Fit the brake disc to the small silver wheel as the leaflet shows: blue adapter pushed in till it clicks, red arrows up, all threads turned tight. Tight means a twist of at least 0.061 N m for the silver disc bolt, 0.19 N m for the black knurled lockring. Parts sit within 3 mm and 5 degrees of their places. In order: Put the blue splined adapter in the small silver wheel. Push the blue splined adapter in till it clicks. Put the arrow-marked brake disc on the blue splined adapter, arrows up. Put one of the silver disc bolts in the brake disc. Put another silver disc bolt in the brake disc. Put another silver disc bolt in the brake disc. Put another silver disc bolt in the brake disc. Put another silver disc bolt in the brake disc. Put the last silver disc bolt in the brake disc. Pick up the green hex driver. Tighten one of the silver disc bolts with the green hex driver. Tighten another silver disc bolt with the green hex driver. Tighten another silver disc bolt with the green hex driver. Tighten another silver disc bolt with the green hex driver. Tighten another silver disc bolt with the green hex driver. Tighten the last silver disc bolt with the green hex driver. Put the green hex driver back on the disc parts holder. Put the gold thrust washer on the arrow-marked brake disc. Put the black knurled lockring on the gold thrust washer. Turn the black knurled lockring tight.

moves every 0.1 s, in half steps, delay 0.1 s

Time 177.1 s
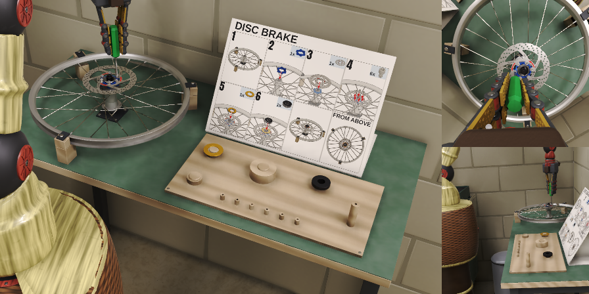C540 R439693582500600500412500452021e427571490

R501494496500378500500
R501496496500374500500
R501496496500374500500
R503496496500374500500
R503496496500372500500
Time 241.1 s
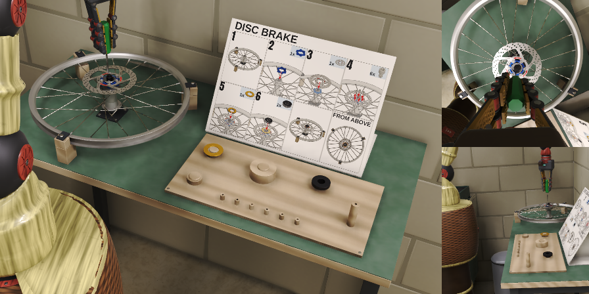C540 R435688577500600500570500572021e424566485

R503496486500378500500
R503496486500378500500
R503498486500378500500
R502504490500378500500
R501510494500380500500
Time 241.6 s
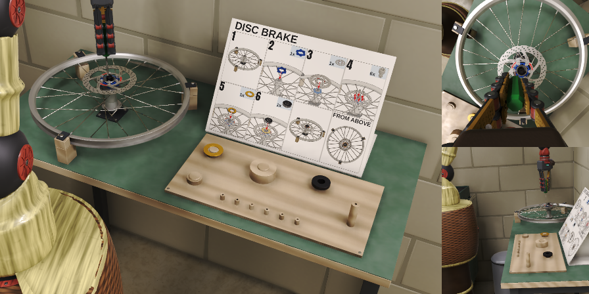C540 R435688574500600499470500596021e425565483

R501512496502392500500
R503512496502412500500
R503506496502446500500
Re503504517
hold
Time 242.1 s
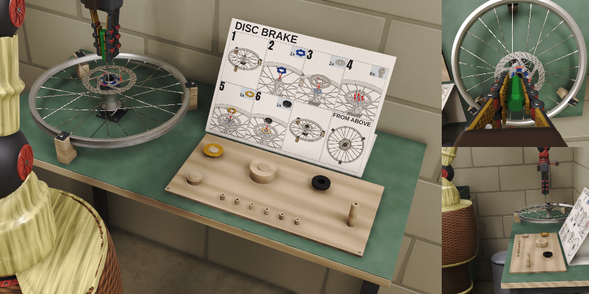C540 R435691573500600500409500542021e425566484

hold
R500496498500500500500
R500498498
R500500498
R501502496
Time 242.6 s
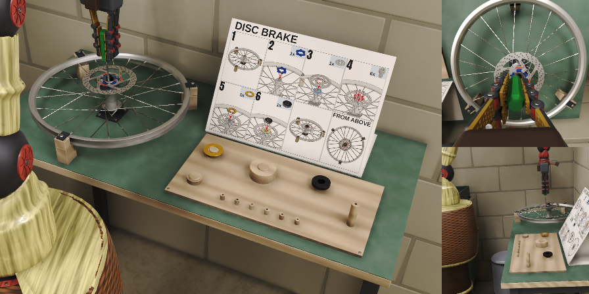C540 R435692573500600500409500541021e425565484

R501502496
R502502498
R502504498
R502504498500526500500
R503504496500574500500
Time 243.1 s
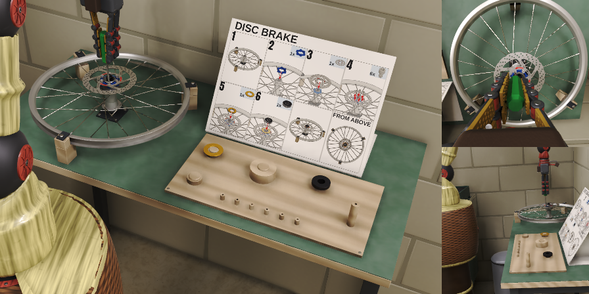C540 R435692573500600500409500542021e425566485

R503504496500612500500
R503504496500626502500
R503504496500628502500
R501504496500628502500
R501504496500630500500
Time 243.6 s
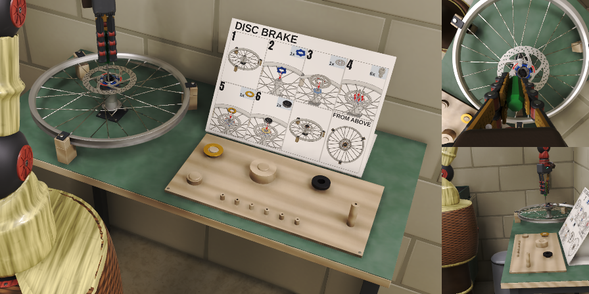C540 R435693573500600500495500600021e425566485

R501504496500630500500
R501504496500628502500
R501504496500628502500
R501504496500630502500
R501504496500630502500
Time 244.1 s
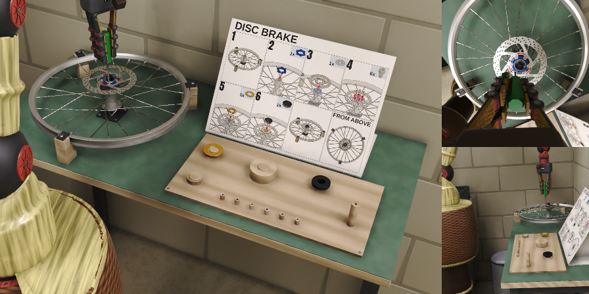C540 R435693573500600500588500548021e425566485

R501504496500628502500
R500504498500628500500
R500504498500628500500
R501504496500630500500
R501504496502630502500
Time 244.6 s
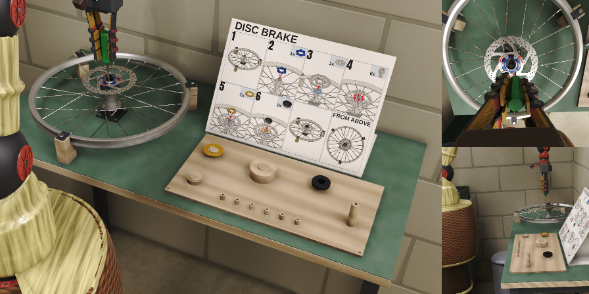C540 R435693573500600499581499442021e425566485

R501504496502628500500
R501502496502628500500
R501500496500628500500
R501500496500630502500
R501500496500628502500
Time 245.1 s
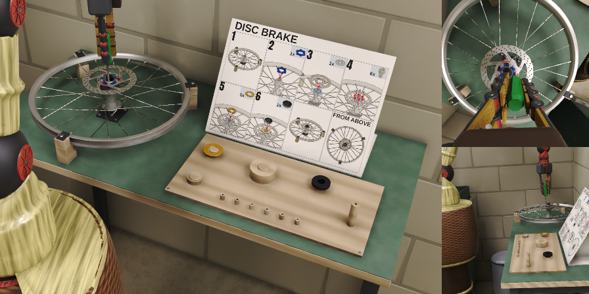C540 R435693573500600500494500400021e425566485

R501500496500628502500
R501500496500628500500
R501500496500602500500
R501500496500554500500
hold
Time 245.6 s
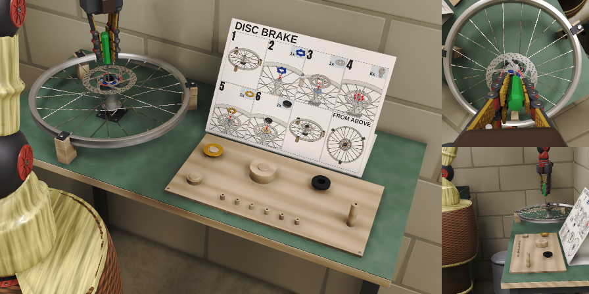C540 R435693573500600500413500451021e425566485

hold
hold
R500494498
R500488498500492500500
R500486498500452500500
R501490496500406500500
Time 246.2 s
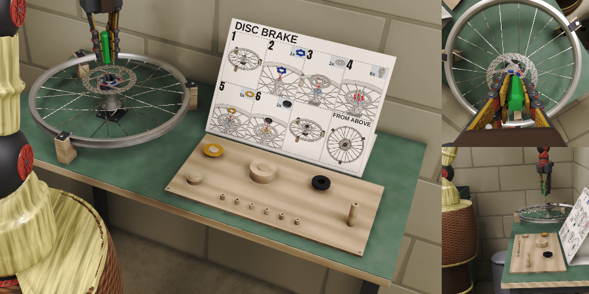C540 R435692573500600500418500442021e424565484

R501496496500378500500
R503498496500372500500
R502496498500374500500
R503496496500374500500
R503496496500372500500
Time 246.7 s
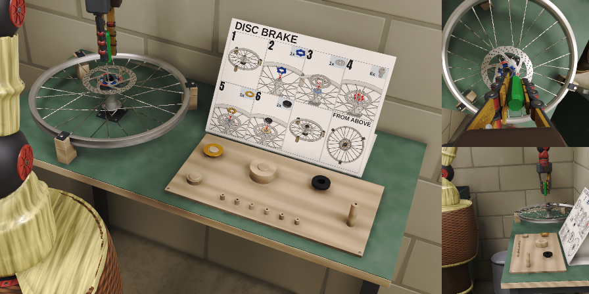C540 R435692573500600500513500401021e425565484

R503496496500372500500
R502496498500374500500
R502498498500374498500
R502498498500372498500
R501496496500372500500
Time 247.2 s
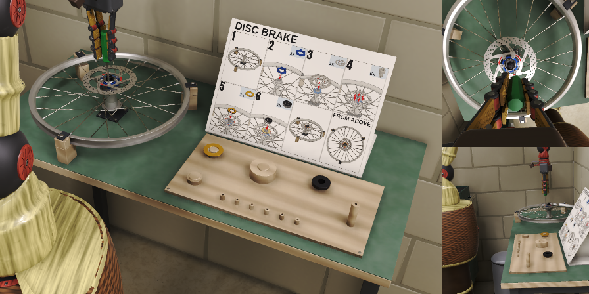C540 R435692573500600500591500458021e425565484

R500496498500372500500
R502498498500372500500
R502498498500372500500
R502496498500372500500
R502496498502374498500
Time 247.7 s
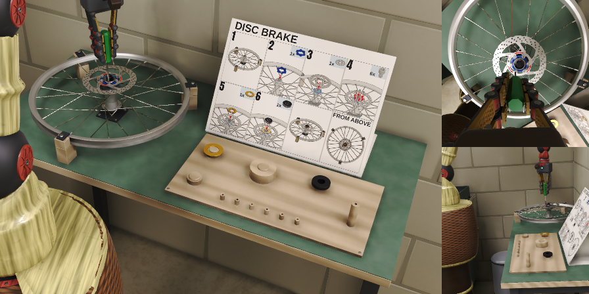C540 R435692573500600500577501564021e425566484

R500496498502374498500
R500496498500372500500
R500496498500372500500
R502498498500372500500
R500498498500372500500
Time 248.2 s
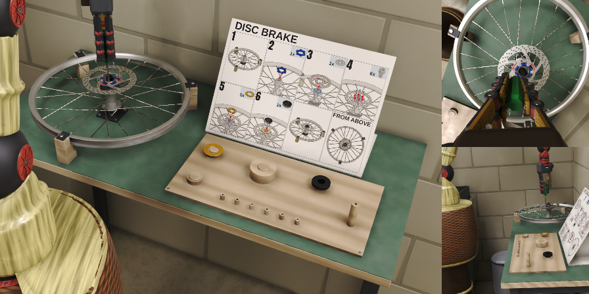C540 R435692573500600500476500597021e425566484

R500496498500372500500
R500496498500382500500
R501500496502422500500
R501502496
R501504496500494500500
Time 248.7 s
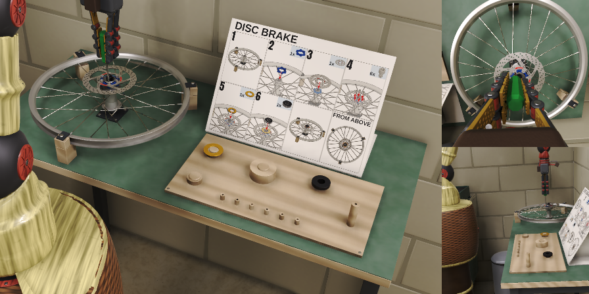C540 R435693573500600500409500541021e425566485

R500502498500508500500
R500504498500550500500
R502502498500596502500
R503500496500622502500
R503500496500628502500
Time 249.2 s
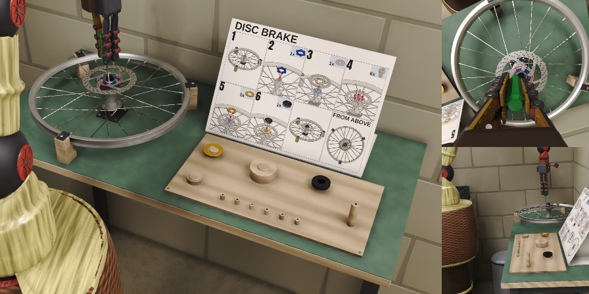C540 R435693573500600500434500575021e425566485

R501500496500628500500
R501500496500628500500
R501500496500628502500
R501500496500630502500
R500500498500630502500
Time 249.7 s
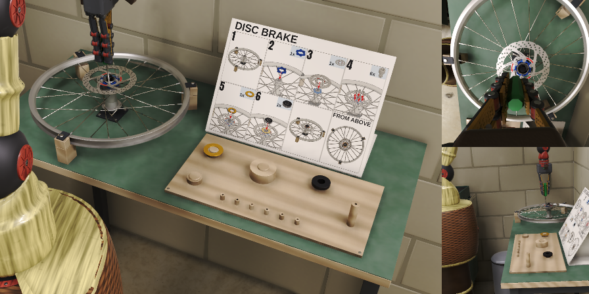C540 R435693573500600501539499592021e425566485

R500500498500628502500
R501500496500628502500
R501500496500628502500
R501500496500628502500
R501500496500628502500
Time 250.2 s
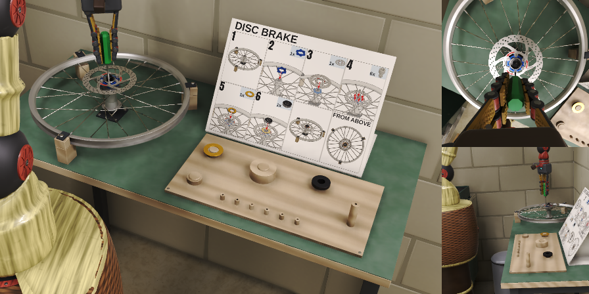C540 R435693573500600500600500505021e425566485

R501500496500630502500
R501500496500630502500
R501500496500628502500
R501500496500628500500
R501500496500628500500
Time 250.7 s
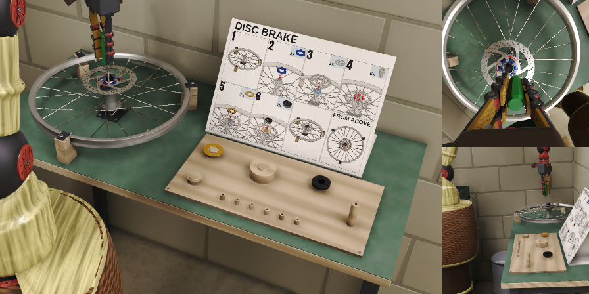C540 R435693573500600500548500412021e425566485

R501500496500628502500
R501500496500628502500
R501500496500628502500
R501500496500628500500
R501500496500620500500
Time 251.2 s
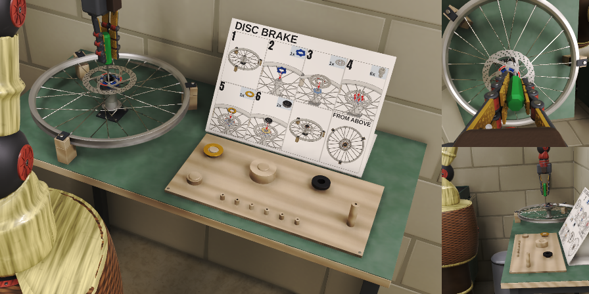C540 R435693573500600500442500419021e425566485

R501500496500580500500
hold
hold
hold
R500494498
R500488498498492502500
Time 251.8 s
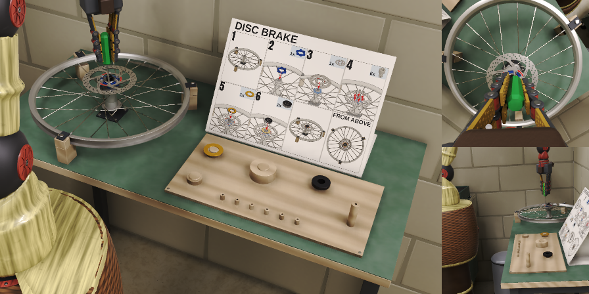C540 R435693573500600501412501453021e425566484

R500488498498450500500
R501490496500404500500
R501494496500378500500
R503496496500374500500
R502498498500374500500
